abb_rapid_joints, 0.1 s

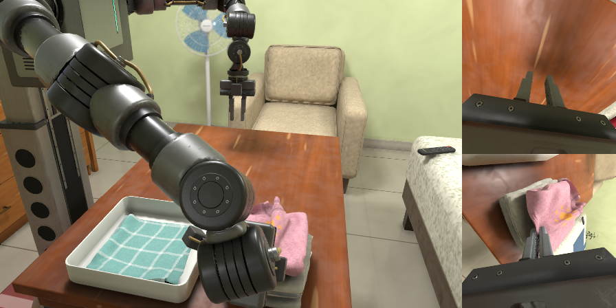R joints 76 42 -125 24 -35 82 114, 592 -495 88, 12 74 -66, 10 65 75, 4. L joints 92 29 -110 110 -63 -4 79, 473 164 101, 0 -14 -99, 100 -2 0, 24. Torso joints 729. Camera 603 -952 510, -12 89 -44, 99 13 0
T_ROB_R: MoveAbsJ [76.1,42.2,-125.1,24.0,-35.5,81.9,114.4], vmax, fine, tool0;
T_ROB_R: g_MoveTo 4.5;
T_ROB_L: MoveAbsJ [92.0,28.7,-110.4,110.2,-63.3,-3.6,78.9], vmax, fine, tool0;
T_ROB_L: g_MoveTo 24.4;
Set_torso [728.8];

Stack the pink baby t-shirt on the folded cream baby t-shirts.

T_ROB_R: MoveAbsJ [78.2,42.7,-126.4,26.5,-38.9,77.9,112.6], vmax, fine, tool0;
T_ROB_R: g_MoveTo 6.0;
